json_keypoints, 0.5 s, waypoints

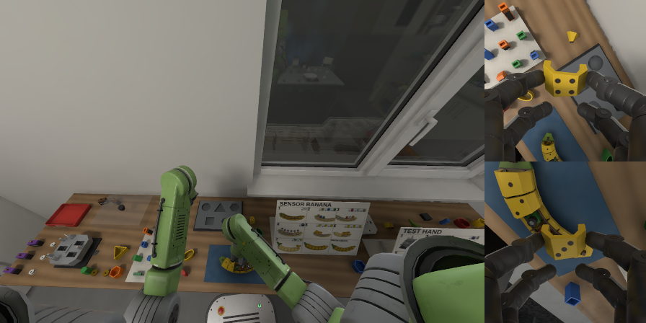R 307 -36 105, -11 -12 -99, 78 -62 -2, 38, tips 18 -27 146, 18 27 146, -18 18 144, -18 -18 144. L 468 201 323, 28 23 -93, 76 -65 7, 38, tips 19 27 147, 18 -27 147, -18 -21 145, -18 21 145. Base. Camera 112 -7 923, 68 -7 -73, -10 -100 0
{"right": {"points": [320.4, -22.1, 223.3, 284.2, -18.4, 105.3, 329.4, -54.3, 104.4], "thumb": [18.4, -26.7, 146.3], "index": [18.4, 27.0, 146.4], "middle": [-18.4, 18.3, 144.2], "ring": [-18.4, -17.8, 144.3]}, "left": {"points": [434.4, 172.8, 434.3, 490.3, 182.0, 324.7, 446.6, 219.6, 320.8], "thumb": [18.6, 26.7, 147.0], "index": [18.4, -27.2, 146.7], "middle": [-18.4, -20.9, 145.1], "ring": [-18.4, 21.2, 145.1]}, "base": [0.0, 0.0, 0.000]}

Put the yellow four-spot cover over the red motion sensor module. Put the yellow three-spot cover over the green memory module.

{"right": {"points": [279.6, 7.8, 188.8, 249.9, -11.5, 72.2, 290.6, -24.5, 71.7], "thumb": [18.4, -20.4, 144.7], "index": [18.4, 18.4, 143.9], "middle": [-18.4, 18.6, 144.3], "ring": [-18.4, -17.5, 144.1]}, "left": {"points": [434.3, 172.2, 434.5, 484.6, 186.3, 324.4, 452.3, 214.2, 321.5], "thumb": [18.6, 22.6, 146.0], "index": [18.4, -21.2, 146.0], "middle": [-18.4, -21.1, 145.1], "ring": [-18.4, 21.3, 145.0]}, "base": [0.1, 0.5, 0.000]}
